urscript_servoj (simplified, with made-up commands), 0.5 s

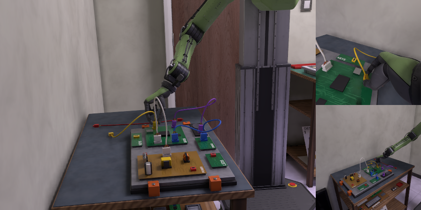R joints -7 42 69 -46 109, 390 -594 846, 37 -2 -93, -1 -100 2, 5, tips 15 32 124, 18 60 125, 7 45 63, -10 43 56. Torso joints 859. Base. Camera 1671 -613 1271, -96 3 -27, 4 100 -5
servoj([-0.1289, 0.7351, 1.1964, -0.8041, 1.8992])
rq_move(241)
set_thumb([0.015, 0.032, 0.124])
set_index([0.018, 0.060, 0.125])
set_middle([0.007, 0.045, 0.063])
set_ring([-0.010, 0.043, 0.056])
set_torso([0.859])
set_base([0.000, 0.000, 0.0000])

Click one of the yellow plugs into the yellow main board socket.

servoj([-0.1748, 0.7564, 1.1753, -0.6652, 1.8512])
rq_move(255)
set_thumb([0.020, 0.050, 0.118])
set_index([0.019, 0.040, 0.117])
